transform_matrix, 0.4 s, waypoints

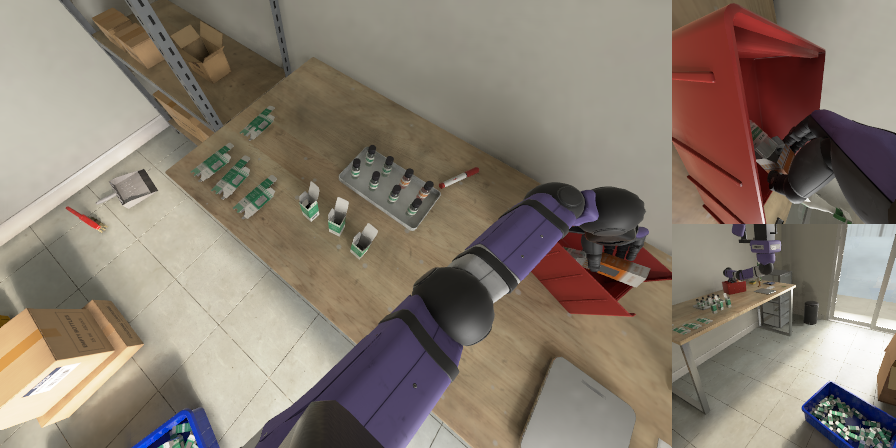R 703 -342 893, -21 -69 -69, 98 -13 -17, 28, tips 15 24 122, 21 68 123, 4 68 122, -13 67 120, -27 63 108. Base. Camera 243 36 1392, 28 23 -93, 64 -76 0
matrix: -0.029 0.978 -0.207 0.703 0.710 -0.125 -0.693 -0.342 -0.704 -0.167 -0.690 0.893; gripper: 0.028; thumb: 0.015 0.024 0.122; index: 0.021 0.068 0.123; middle: 0.004 0.068 0.122; ring: -0.013 0.067 0.120; little: -0.027 0.063 0.108
base: 0.000 0.000 0.000

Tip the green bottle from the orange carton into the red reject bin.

matrix: -0.158 0.965 -0.208 0.703 0.539 -0.092 -0.837 -0.349 -0.827 -0.245 -0.506 0.896; gripper: 0.013; thumb: 0.015 0.034 0.119; index: 0.021 0.062 0.122; middle: 0.004 0.066 0.122; ring: -0.012 0.065 0.120
